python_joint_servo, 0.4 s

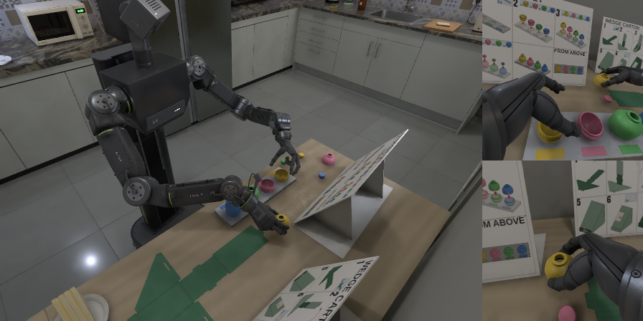R joints 47 17 -47 75 16 -50 91, 698 -47 55, 36 61 -71, 87 -50 1, 51, tips 13 8 104, 20 70 105, 5 73 105, -8 34 51, -18 33 46. L joints 26 35 -20 99 62 -54 43, 582 150 87, 5 -77 -64, -100 -8 1, 75, tips 13 5 104, 20 -81 107, 5 -84 105, -9 -34 55, -18 -33 49. Torso joints 711. Base. Camera 938 -578 796, -46 61 -65, 79 61 0
right.servo_j([0.821, 0.290, -0.820, 1.318, 0.274, -0.881, 1.594])
right.gripper.move(0.051)
right.move_thumb(0.013, 0.008, 0.104)
right.move_index(0.020, 0.070, 0.105)
right.move_middle(0.005, 0.073, 0.105)
right.move_ring(-0.008, 0.034, 0.051)
right.move_little(-0.018, 0.033, 0.046)
left.servo_j([0.452, 0.612, -0.354, 1.735, 1.077, -0.941, 0.749])
left.gripper.move(0.075)
left.move_thumb(0.013, 0.005, 0.104)
left.move_index(0.020, -0.081, 0.107)
left.move_middle(0.005, -0.084, 0.105)
left.move_ring(-0.009, -0.034, 0.055)
left.move_little(-0.018, -0.033, 0.049)
torso.move(0.711)
base.move(0.000, 0.000, 0.000)

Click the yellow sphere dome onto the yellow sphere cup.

right.servo_j([0.823, 0.324, -0.911, 1.502, 0.518, -0.872, 1.387])
right.gripper.move(0.036)
right.move_thumb(0.013, 0.028, 0.101)
right.move_index(0.019, 0.063, 0.104)
right.move_middle(0.005, 0.061, 0.103)
right.move_ring(-0.008, 0.034, 0.049)
right.move_little(-0.018, 0.034, 0.044)
left.servo_j([0.324, 0.626, -0.218, 1.792, 0.781, -0.884, 1.053])
left.gripper.move(0.076)
left.move_thumb(0.012, 0.006, 0.104)
left.move_index(0.020, -0.084, 0.106)
left.move_little(-0.018, -0.032, 0.050)
torso.move(0.712)
